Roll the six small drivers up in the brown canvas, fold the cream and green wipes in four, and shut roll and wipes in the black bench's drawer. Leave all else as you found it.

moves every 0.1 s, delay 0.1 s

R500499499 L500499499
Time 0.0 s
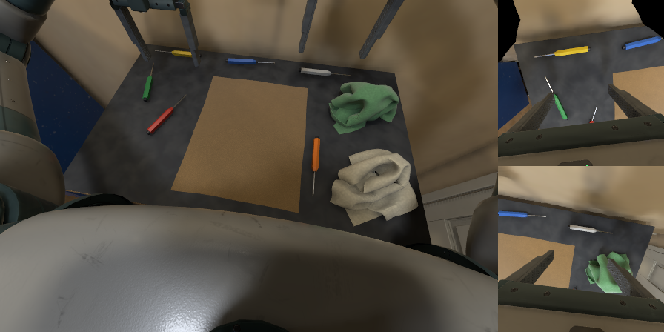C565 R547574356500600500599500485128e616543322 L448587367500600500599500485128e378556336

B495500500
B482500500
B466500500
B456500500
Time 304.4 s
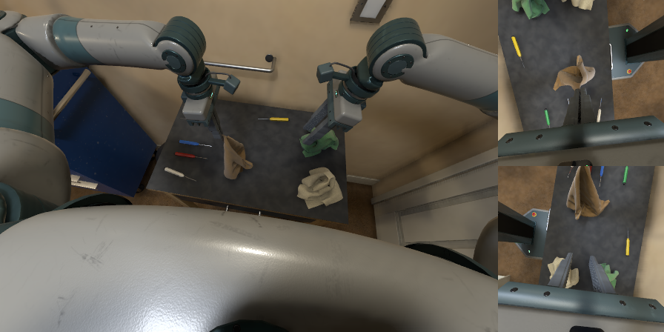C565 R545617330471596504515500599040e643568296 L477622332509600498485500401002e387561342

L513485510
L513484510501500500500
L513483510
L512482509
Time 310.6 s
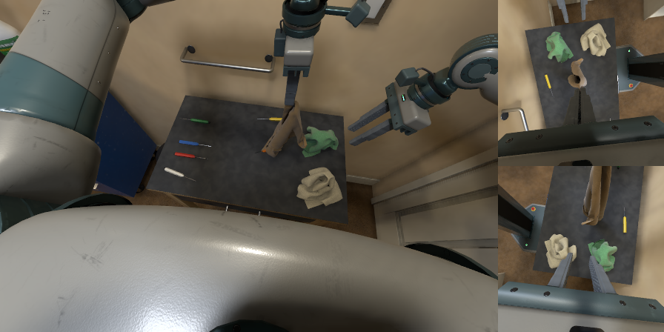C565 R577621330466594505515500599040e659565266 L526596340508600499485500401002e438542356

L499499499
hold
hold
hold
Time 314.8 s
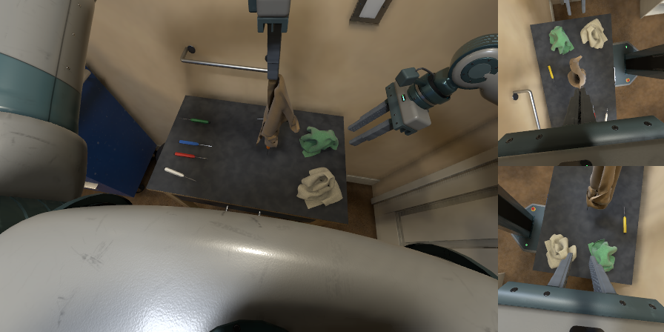C565 R577621330466594505515500599040e660565266 L513580344508600498485499401002e426533354

hold
hold
hold
hold
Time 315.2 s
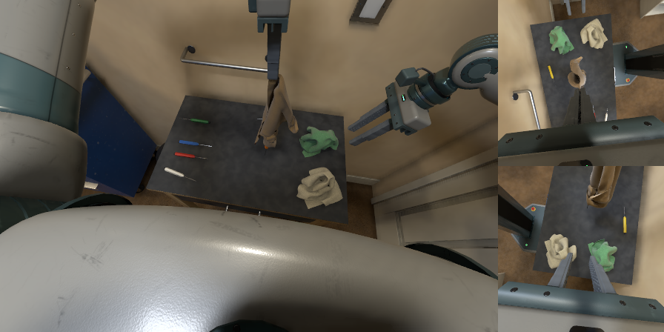C565 R577621330466594505515500599040e660565266 L513580344508600498485499401002e426533354

hold
hold
hold
hold
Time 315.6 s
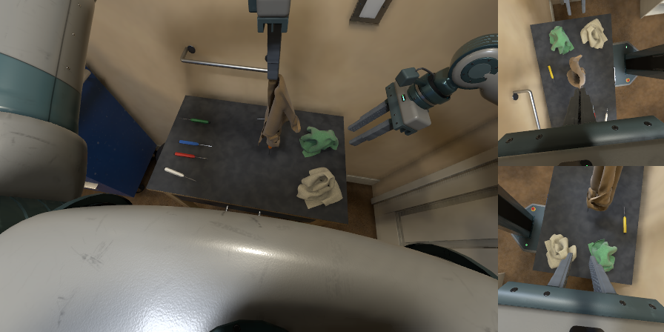C565 R577621330466594505515500599040e660565266 L513580344508600498485499401002e426533354

hold
hold
hold
hold
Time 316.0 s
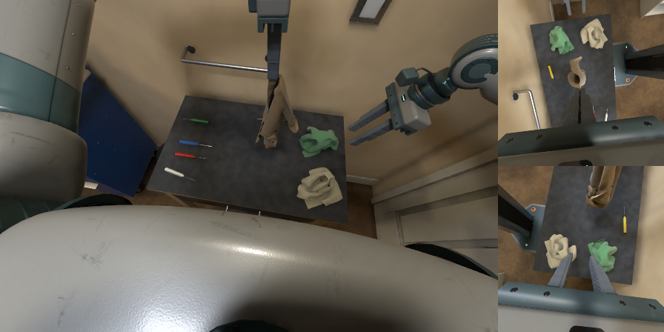C565 R577621330466594505515500599040e660565266 L513580344508600498485499401002e426533354

hold
hold
hold
hold
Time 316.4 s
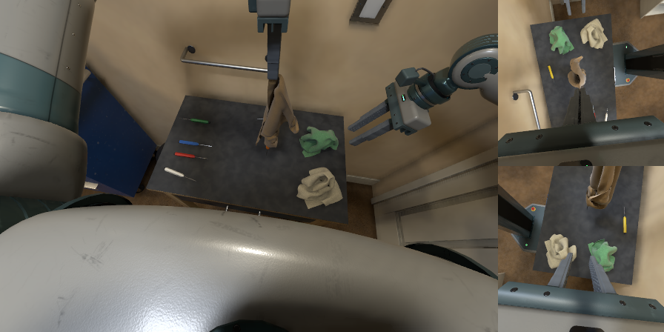C565 R577621330466594505515500599040e660565266 L513580344508600498485499401002e426533354

hold
hold
hold
hold
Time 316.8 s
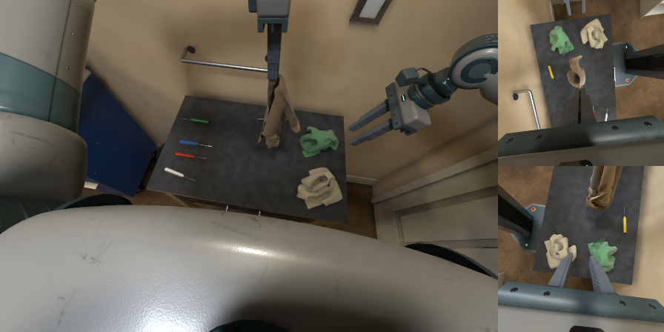C565 R577621330466594505515500599040e660565266 L513580344508600498485499401002e426533354

hold
hold
hold
hold
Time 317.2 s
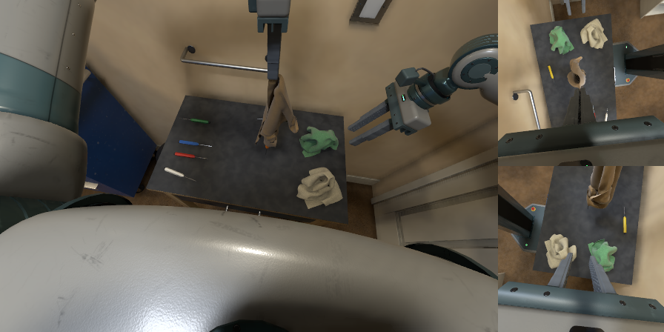C565 R577621330466594505515500599040e660565266 L513580344508600498485499401002e426533354

hold
hold
hold
hold
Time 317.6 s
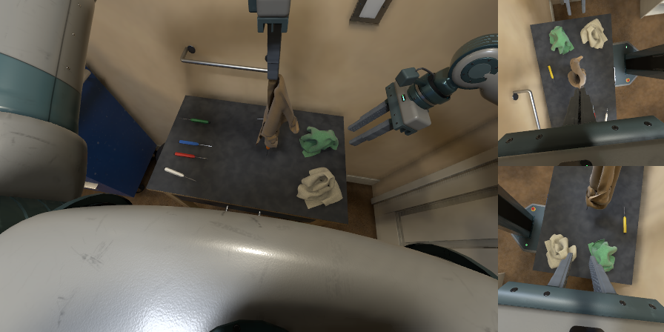C565 R577621330466594505515500599040e660565266 L513580344508600498485499401002e426533354

hold
hold
hold
hold
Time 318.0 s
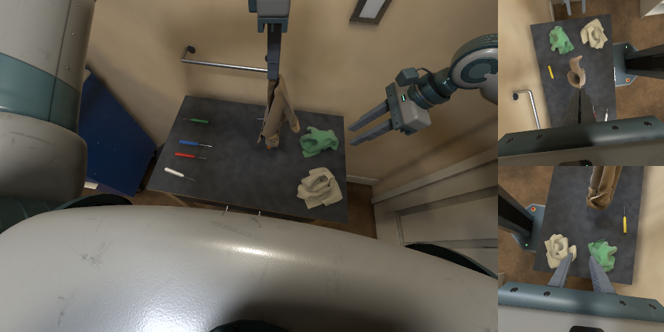C565 R577621330466594505515500599040e660565266 L513580344508600498485499401002e426533354

hold
hold
hold
hold
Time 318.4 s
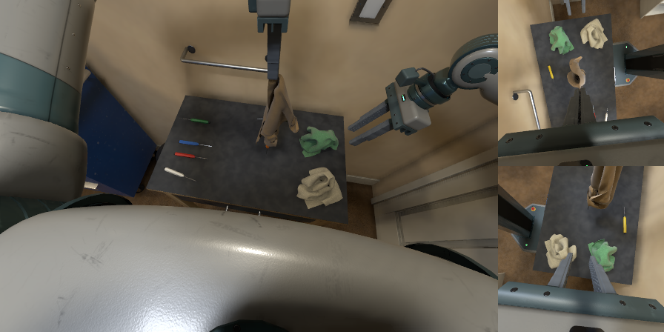C565 R577621330466594505515500599040e660565266 L513580344508600498485499401002e426533354

hold
hold
hold
hold
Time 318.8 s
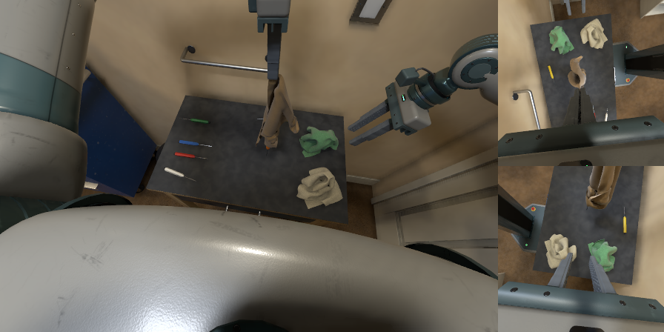C565 R577621330466594505515500599040e660565266 L513580344508600498485499401002e426533354

hold
hold
hold
hold
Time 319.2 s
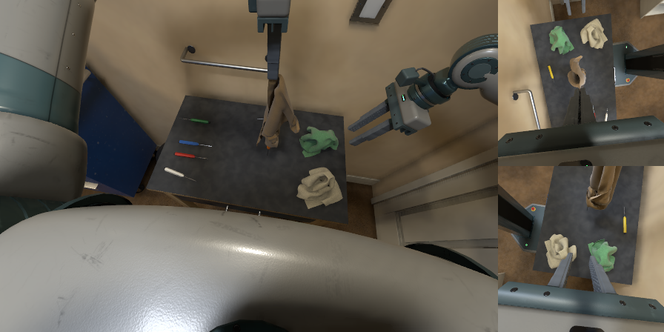C565 R577621330466594505515500599040e660565266 L513580344508600498485499401002e426533354

hold
hold
hold
hold
